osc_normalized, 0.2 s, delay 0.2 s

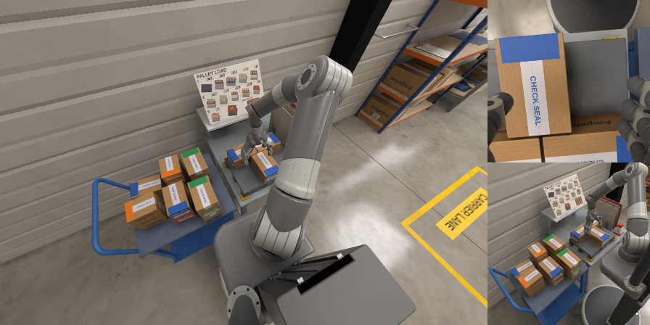R 489 -182 236, -25 2 -97, 9 100 0, 133, tips 0 -80 176, 30 77 178, 0 77 179, -30 77 178. Base. Camera 5 127 1000, 51 -24 -82, -42 -91 0

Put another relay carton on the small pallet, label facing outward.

[0.103, 0.357, 0.017, -0.011, -0.006, -0.222, -0.75, 0.000, 0.000, 0.000, 0.000, 0.000, 0.000, 0.000, 0.000, 0.000, 0.000, 0.000, 0.000, 0.000, 0.000, 0.000]
